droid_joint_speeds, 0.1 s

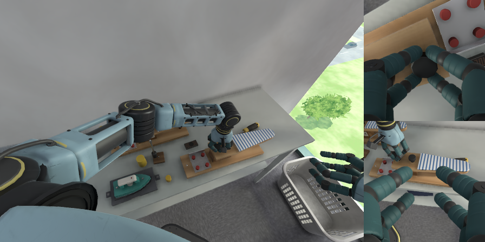R joints 35 103 -59 129 146 -18 18, 432 -252 1155, 55 65 -53, 76 -65 0, 26, tips 19 -21 131, 19 21 131, -19 21 131, -19 -21 131. L joints 63 7 -87 58 67 -75 -20, 512 18 932, 0 -1 -100, -30 95 -1, 3, tips 19 9 130, 19 -10 130, -19 -11 130, -19 12 130. Torso joints 876. Base. Head 23 52. Camera 122 27 1569, 57 24 -79, 39 -92 0

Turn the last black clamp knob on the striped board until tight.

[0.00, 0.00, 0.00, 0.00, 0.00, 0.00, 0.00, 0.77, 0.000, 0.000, 0.000, 0.000, 0.000, 0.000, 0.000, 0.000, 0.000, 0.000, 0.000, 0.000, 0.05, -0.01, -0.08, -0.05, 0.11, 0.03, -2.19, 1.00, 0.000, 0.000, 0.000, 0.000, 0.000, 0.000, 0.000, 0.000, 0.000, 0.000, 0.000, 0.000, 0.000, 0.000, 0.000, 0.00, 0.00, 0.00]
